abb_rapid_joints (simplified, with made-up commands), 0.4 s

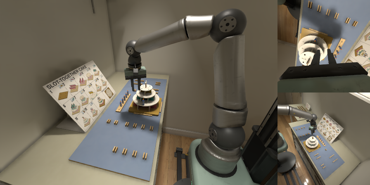R joints 70 14 54 102 -17 68 56, 451 -203 171, 2 -8 -100, 92 39 -2, 24. Torso joints 421. Base. Camera 275 419 518, 22 -84 -50, -97 -23 -3
MoveAbsJ [70.2,14.3,53.7,102.2,-16.9,67.9,55.9], v10, fine, tool0;
g_MoveTo 23.6;
Set_torso [421.0];
Set_base [0.0,0.0,0.0];

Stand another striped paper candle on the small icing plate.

MoveAbsJ [67.1,21.3,54.7,98.3,-22.0,68.2,43.6], v100, fine, tool0;
